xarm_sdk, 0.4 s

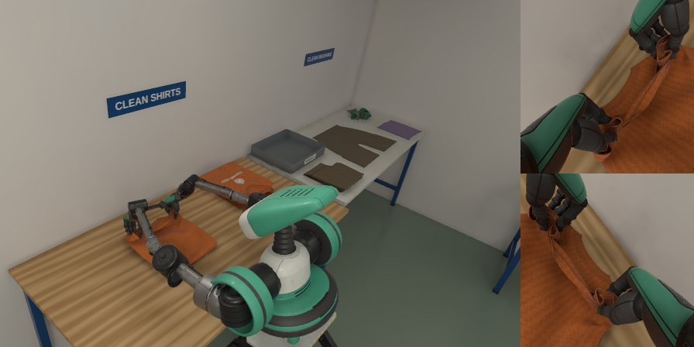R 748 -101 848, -11 -3 -99, 92 38 -11, 1, tips 16 35 126, 22 51 126, 5 51 126, -13 47 122, -27 49 109. L 746 84 851, -11 4 -99, -93 35 11, 1, tips 16 -35 125, 22 -51 126, 2 -51 126, -13 -48 122, -28 -49 109. Base. Camera -367 793 1964, 50 -70 -51, -76 -64 11
right.set_servo_cartesian([747.7, -100.7, 847.9, -173.5, -0.8, 112.5])
right.set_gripper_position(8)
right.move_thumb(15.7, 35.5, 125.7)
right.move_index(21.9, 51.3, 126.0)
right.move_middle(5.1, 51.3, 125.5)
right.move_ring(-12.5, 47.2, 121.5)
right.move_little(-27.2, 49.0, 109.3)
left.set_servo_cartesian([746.3, 84.3, 851.2, 173.6, -0.2, -110.7])
left.set_gripper_position(12)
left.move_thumb(15.9, -34.7, 125.5)
left.move_index(22.2, -51.3, 126.0)
left.move_middle(2.0, -50.8, 125.9)
left.move_ring(-13.0, -47.6, 121.9)
left.move_little(-27.8, -49.1, 109.5)
base.move(0.0, 0.0, 0.0)

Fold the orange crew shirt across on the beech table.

right.set_servo_cartesian([753.5, -99.4, 849.3, -177.7, -0.7, 112.5])
right.set_gripper_position(523)
right.move_thumb(14.8, 5.7, 124.3)
right.move_index(21.4, 86.5, 125.7)
right.move_middle(4.2, 83.2, 125.5)
right.move_ring(-12.8, 86.4, 121.8)
right.move_little(-27.8, 82.2, 110.8)
left.set_servo_cartesian([751.7, 82.7, 851.5, 177.3, 0.0, -110.7])
left.set_gripper_position(526)
left.move_thumb(15.0, -5.5, 124.5)
left.move_index(21.0, -85.3, 125.8)
left.move_middle(3.8, -82.4, 125.5)
left.move_ring(-13.2, -83.0, 122.7)
left.move_little(-28.7, -83.3, 110.8)
base.move(0.2, 0.0, 0.0)
